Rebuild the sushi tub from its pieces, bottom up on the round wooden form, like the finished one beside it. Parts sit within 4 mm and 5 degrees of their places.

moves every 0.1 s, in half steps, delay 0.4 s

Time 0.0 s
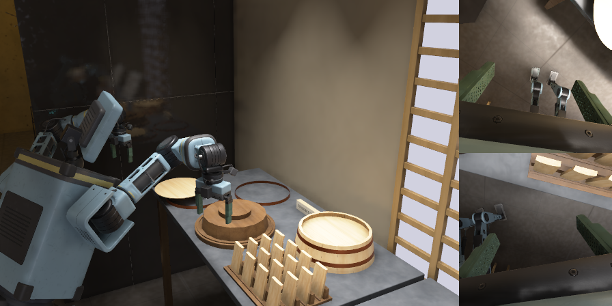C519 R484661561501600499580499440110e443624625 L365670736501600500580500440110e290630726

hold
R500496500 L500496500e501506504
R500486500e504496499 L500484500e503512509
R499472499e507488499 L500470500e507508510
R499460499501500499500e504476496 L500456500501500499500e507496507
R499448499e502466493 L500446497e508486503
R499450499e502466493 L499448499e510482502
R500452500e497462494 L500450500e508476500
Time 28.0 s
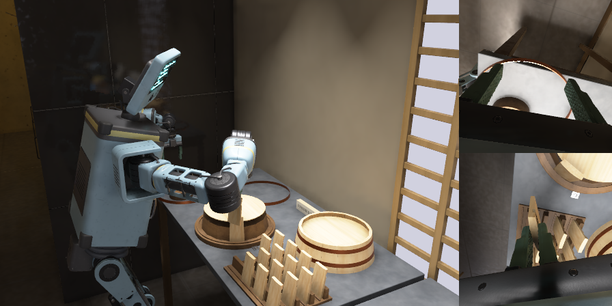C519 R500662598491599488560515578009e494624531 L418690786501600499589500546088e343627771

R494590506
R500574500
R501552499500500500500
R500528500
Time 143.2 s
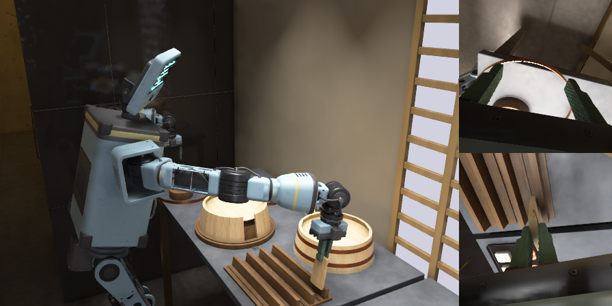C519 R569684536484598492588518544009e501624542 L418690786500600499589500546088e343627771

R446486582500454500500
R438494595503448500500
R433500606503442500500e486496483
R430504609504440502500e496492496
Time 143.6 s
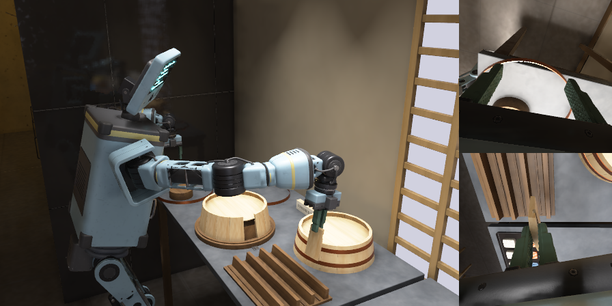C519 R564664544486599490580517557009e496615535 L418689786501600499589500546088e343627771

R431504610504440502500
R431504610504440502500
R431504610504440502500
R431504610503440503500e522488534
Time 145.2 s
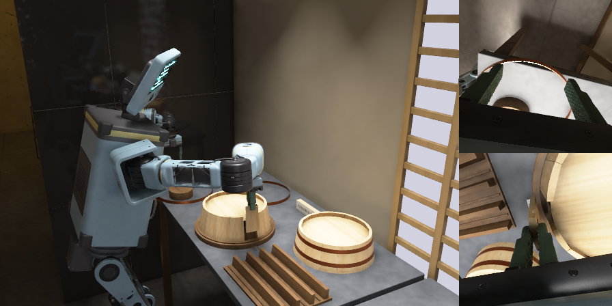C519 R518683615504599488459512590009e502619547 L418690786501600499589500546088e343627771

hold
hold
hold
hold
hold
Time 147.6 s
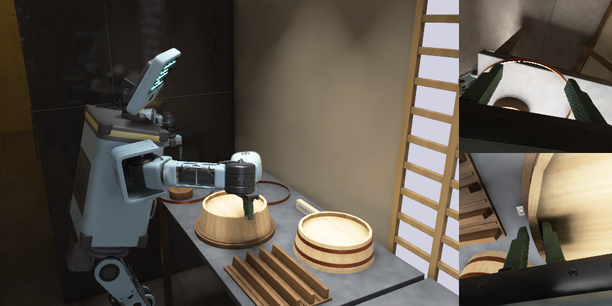C519 R515693620506599484459517590020e505623553 L418690786501600499589500546088e343627771

R464446537501518501500 L490500490
R432458559503536503510 L483500480
R411476577504548502500e515484571 L478500474
R400492584506556500510e515488582 L474500470
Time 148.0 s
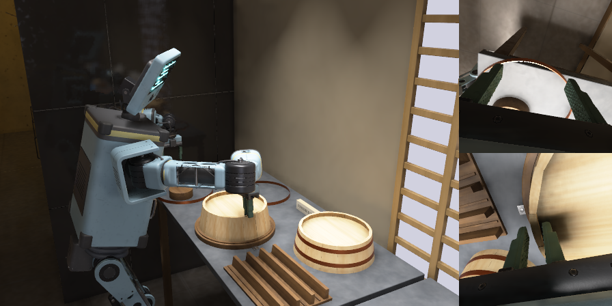C519 R515689620506599484459517590027e505622553 L418689786501600499589500546088e343627771

R395500587507560502500e511496589 L474500467
R393502588507560502511e506500594 L474500467
R396498588507560499500e501498599 L475498468
R395502587507560499510e495500605 L472500468
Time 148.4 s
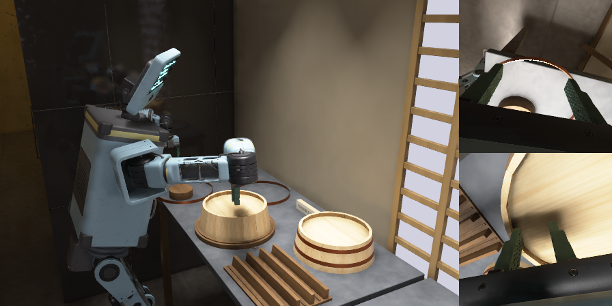C519 R500682634501599486486514598044e507618563 L414689782501600499589500546088e339627770

R395500587507560499500e486498607 L472500468
R398498587507562499510e476494611 L474498467
R398498587506562497500e465492614 L474498467
R398500587506560497509e455494615 L474500470
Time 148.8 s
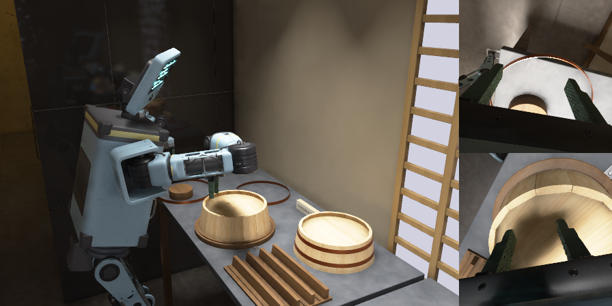C519 R477682653496600491530509595065e509617584 L409689775501600499589500546088e333626767

R400500587506558494500 L474498470
R409506579504554496500 L475496471
R435514554503538497500 L483480480
R465524528501522499500 L492472488
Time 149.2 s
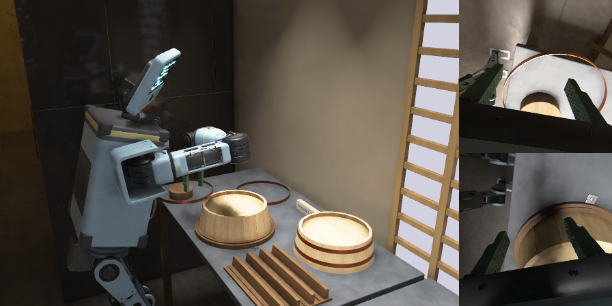C519 R455682671496600497568504573085e504616608 L403689768501600500589500546088e327626764

R490518510 L499478493
R500506503503502500503
hold
hold
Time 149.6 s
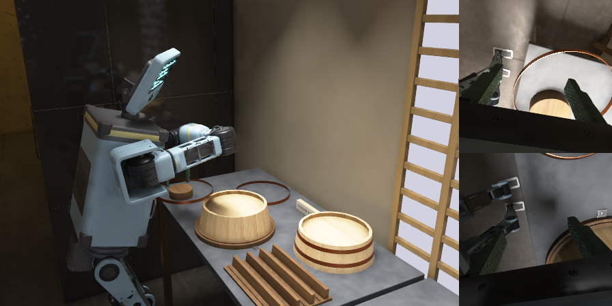C519 R438684685499600500588500547087e492616629 L398687763501600499589500546088e322626761

hold
hold
B501500500
B508504500
B521510500
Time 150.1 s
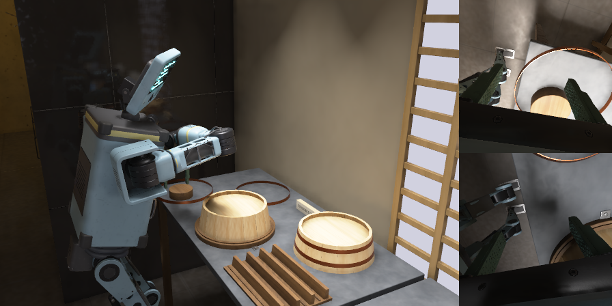C519 R437686686500600502589500545090e491617631 L398685762501600499589500546088e322626760

B536516500
B546520500
B549522500
L501500501 B544520500
B535516500
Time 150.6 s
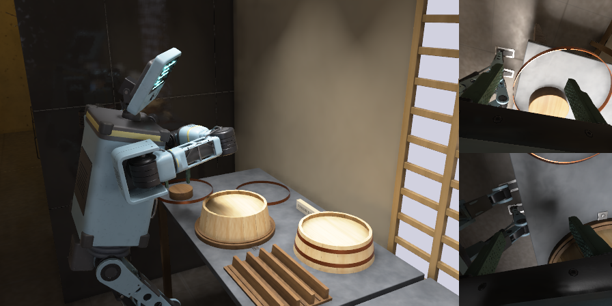C519 R439685688500600502589499545090e493617634 L400684764501600500589499546088e324626764

R494498494500500500500 B521509500
R496498496
hold
hold
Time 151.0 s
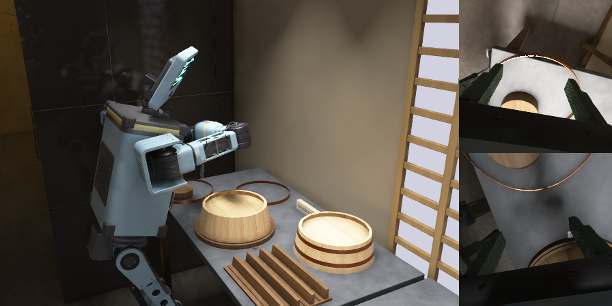C519 R454686707499600501589500545090e507617651 L415685783500600499589500546088e338626780

hold
hold
hold
hold
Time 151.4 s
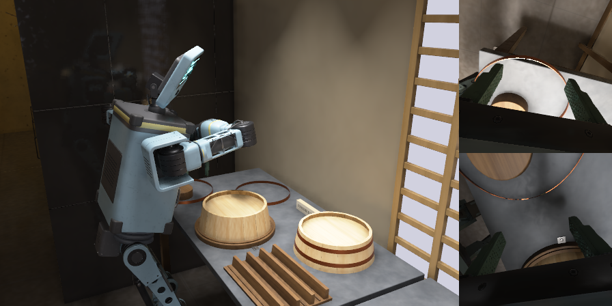C519 R458686711499600501589500545090e511617656 L419685787500600499589500546088e342626785

hold
R499524501 L499526499
R500554503 L500554500
R498580504 L500578497
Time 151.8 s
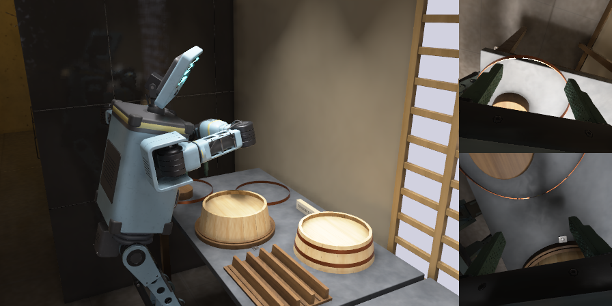C519 R458686711499600501589500545090e511617655 L419685787500600499589500546088e342626785

R497590503 L500590497
R497592503 L500594494
R497586506e487544512 L500588494
R494570506 L500570494
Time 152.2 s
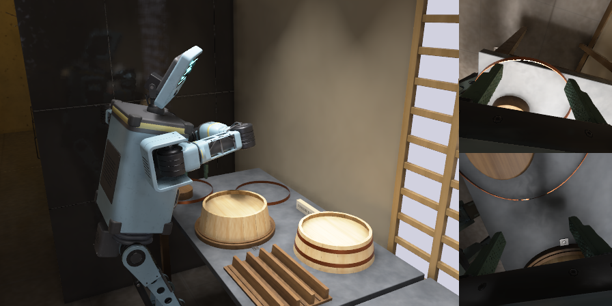C519 R457691711499600501589500545090e511621656 L418690786500600499589500546088e342625785

R497554506 L500554494
R496538507 L504538490
R494526511 L507524487
R494512514 L507512487
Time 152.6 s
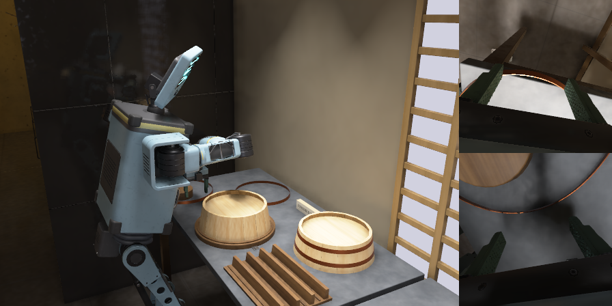C519 R457710712499600501589500545090e508632659 L419710786500600499589500546088e347626788

R494504514 L506504489
L504500490
R494500511503500500479 L504502490499502499482
hold
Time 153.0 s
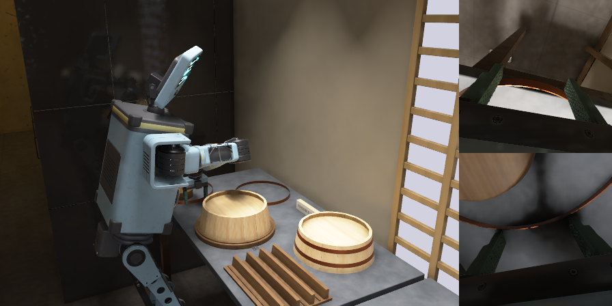C519 R456720713499600501589500545090e506637661 L419719784500600499589500546088e352628791

R494500511 L506500489496502498500
L507500485
R491494514 L507496485
R491470514 L507472485
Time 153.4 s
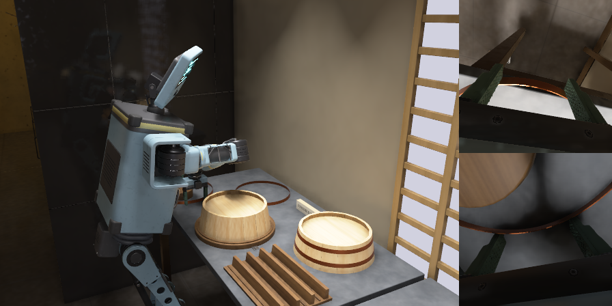C519 R456720714501600499589500545088e505638662 L420719784500600501588499547087e353628791

R491442514 L509444486
R491420511e510452496 L509422483
R491410511e509446495 L509412483e469496482
R493404513e509448492 L507408485
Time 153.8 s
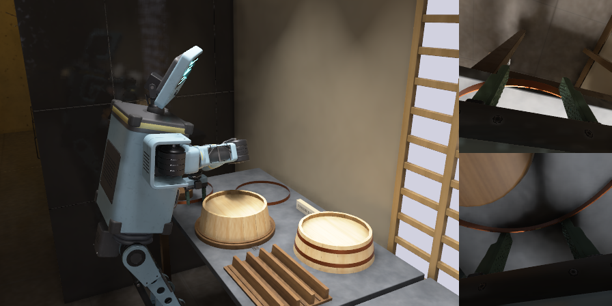C519 R456720713501600499589500545071e505638662 L419719784499600502589500546071e353628791

R494404511e509450489 L509408483
R503408503e517454481 L519412474
R520414492e526456467 L536418463
R544436474e542468443 L562440443
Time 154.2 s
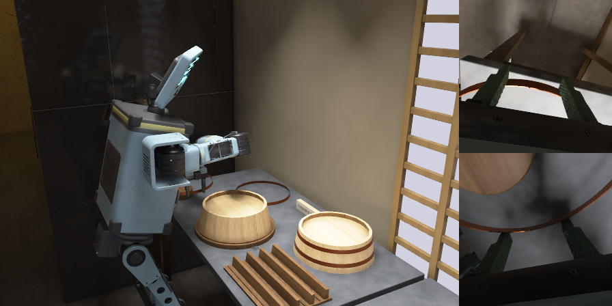C519 R456706713502600499589499545071e507629661 L419705784499600502589500546071e347626788

R566460459e553478422 L582464430
R576484449e556492411 L592486420
R578492445e552498404 L594496416
R575494442e545502399 L590498412
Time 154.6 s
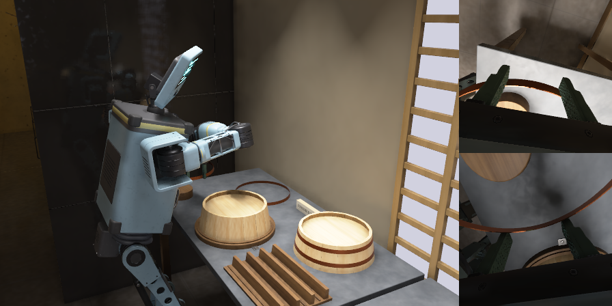C519 R459688711502600498590499544071e510619657 L422686782499600502589500546071e347626788

R571494438e538502395 L586498407
R564496431e531502390 L580498401
R555496425e525502387 L573498397
R548496420e517502384 L565496391
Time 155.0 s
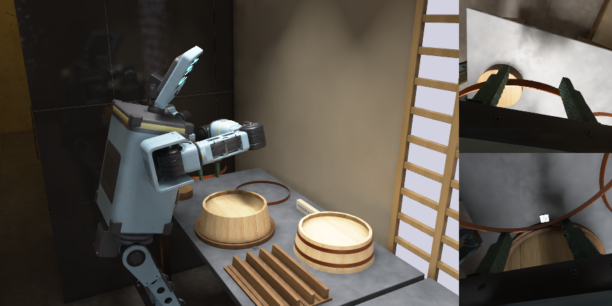C519 R476683699501600498590500545070e521616639 L440682769499600502588500547071e370626798

R542496416e507506380 L558496387
R537494415e497504375 L552494384
R535496412e487506374 L549498381
R533498410e477508372 L549500381
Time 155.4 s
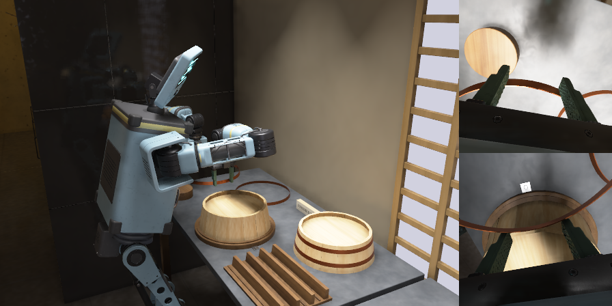C519 R491683681501600498589500545070e528615616 L456682752499600502588500547071e397626800

R532496412 L549496381
R532496412 L548496382
R532498412 L548496382
R533498410 L549496381
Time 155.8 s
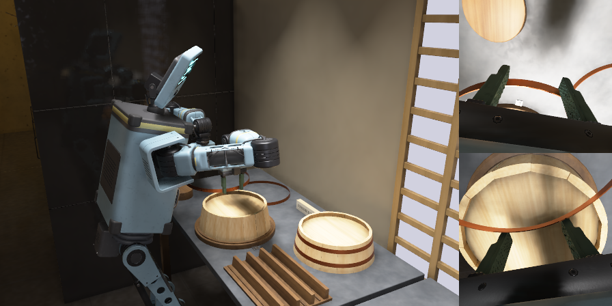C519 R501683660501600498589500545070e528616590 L466682730499600502588500547071e424626793

R532498412 L549496381
R529502414 L546500386
R526508426 L542504396
R512520458 L529518429
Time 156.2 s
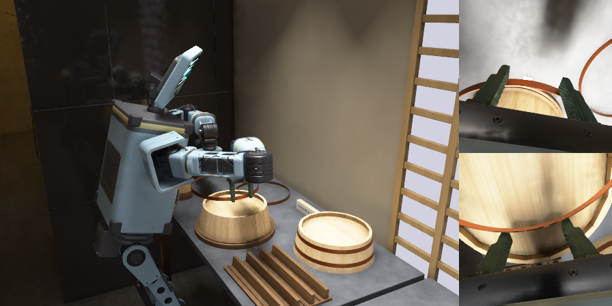C519 R510683639501600499589500545070e519619563 L475682709499600502588500547071e446626778

R500528492 L515526461
R494520511 L509518480
hold
hold
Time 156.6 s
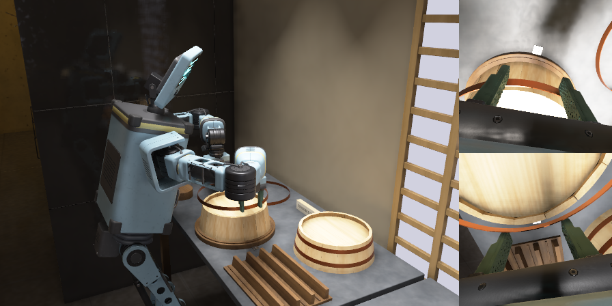C519 R518684618500600499589500545070e503624543 L483683688499600502589500547071e461628760

R490498512
L507496485
hold
R491500514
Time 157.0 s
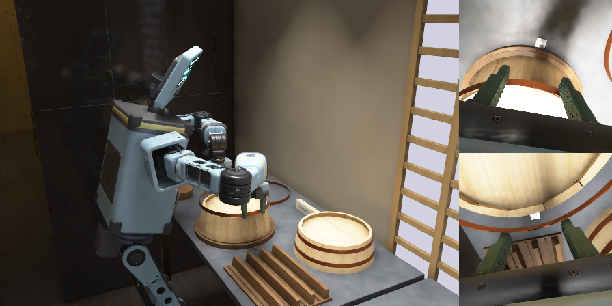C519 R519688615501600499589500545070e501625541 L485688685499600502588500547071e463630757

R491510514 L507506485
R491524514 L507518485
R491534514 L507530485
R491540514 L507536485
R490542515e507502504 L505540485
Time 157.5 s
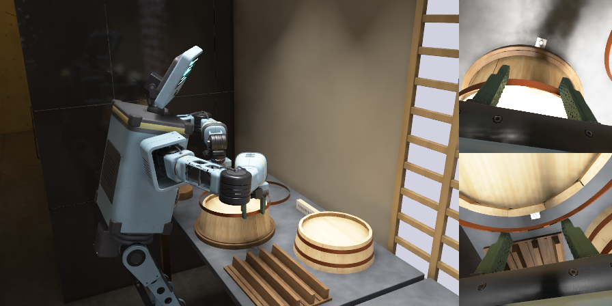C519 R519688615501600499590500545070e501625541 L485688685499600502589500547071e463630757

R490542515508498503500 L506540486
R491542517 L507540485
R490542515 L506538483
R493532515 L506530483
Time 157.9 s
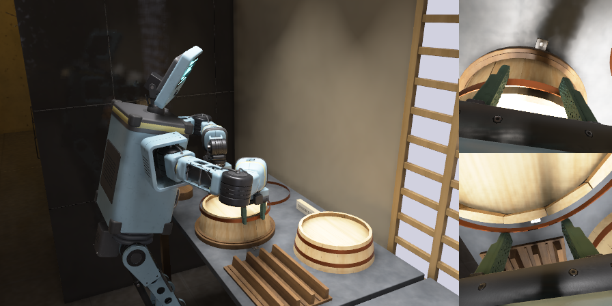C519 R519695615501600499590500544070e502627541 L485694685499600502589500546071e462634757

R491524517 L507522485
R490518515 L507516485
R490512515507500504500 L506510483
R491506517 L506504483
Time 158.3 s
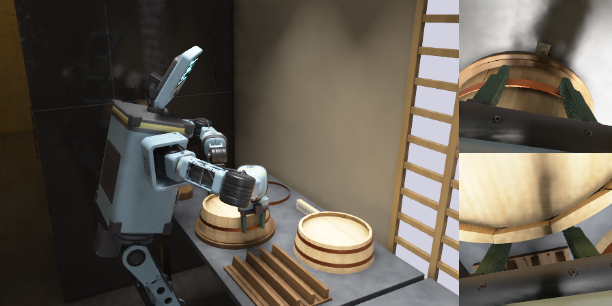C519 R519705615501600499590500545070e503628543 L485704685499600502589500546071e462639756

hold
hold
R496500504 L503498494
R500496494506500503504 L498494504493502496504
